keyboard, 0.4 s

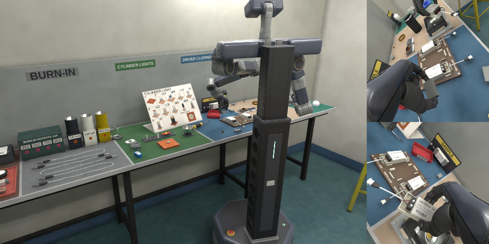R 590 598 1894, 0 100 -1, -82 0 58, 39, tips 14 19 124, 23 73 126, 6 73 126, -10 42 56, -22 42 51. L 267 616 1807, 0 100 0, -76 0 -64, 24, tips 15 -20 124, 15 -73 125, 6 -45 62, -10 -43 56, -22 -42 51. Base. Camera 733, -1 36 93, 100 3 0

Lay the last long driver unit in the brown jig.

R> a92 f13 w2 q28 x15 L> x15
